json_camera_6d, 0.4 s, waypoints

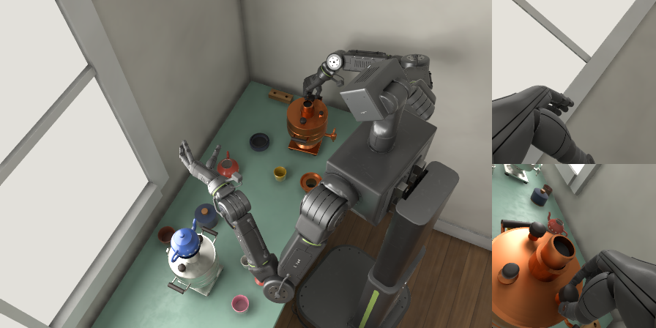R 264 -267 1945, 7 54 84, -98 19 -4, 12, tips 12 21 104, 14 55 105, 5 37 59, -8 33 53, -18 33 48. L -126 -51 1366, -2 -85 52, 98 9 19, 81, tips 13 10 103, 18 -89 104, 3 -90 105, -11 -90 102, -24 -88 86. Base. Camera 1748, -9 -53 -84
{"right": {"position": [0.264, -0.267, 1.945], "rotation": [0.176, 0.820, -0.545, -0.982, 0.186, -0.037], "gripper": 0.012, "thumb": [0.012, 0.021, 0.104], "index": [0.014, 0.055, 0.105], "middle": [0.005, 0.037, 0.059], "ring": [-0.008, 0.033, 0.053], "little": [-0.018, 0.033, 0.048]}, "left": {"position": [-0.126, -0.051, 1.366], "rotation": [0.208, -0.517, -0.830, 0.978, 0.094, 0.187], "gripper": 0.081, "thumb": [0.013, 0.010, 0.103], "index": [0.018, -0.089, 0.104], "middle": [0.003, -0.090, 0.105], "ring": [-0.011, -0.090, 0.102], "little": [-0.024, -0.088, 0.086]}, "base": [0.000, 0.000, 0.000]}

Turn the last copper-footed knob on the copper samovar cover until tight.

{"right": {"position": [0.264, -0.266, 1.945], "rotation": [0.175, 0.820, -0.545, -0.982, 0.186, -0.036], "gripper": 0.017, "thumb": [0.002, 0.019, 0.105], "index": [0.022, 0.058, 0.105], "middle": [0.005, 0.037, 0.059], "ring": [-0.008, 0.033, 0.052], "little": [-0.018, 0.033, 0.048]}, "left": {"position": [-0.126, -0.050, 1.365], "rotation": [0.209, -0.515, -0.831, 0.978, 0.094, 0.188], "gripper": 0.081, "thumb": [0.013, 0.010, 0.103], "index": [0.018, -0.089, 0.104], "middle": [0.003, -0.089, 0.105], "ring": [-0.011, -0.090, 0.102], "little": [-0.024, -0.088, 0.086]}, "base": [0.000, 0.000, 0.000]}
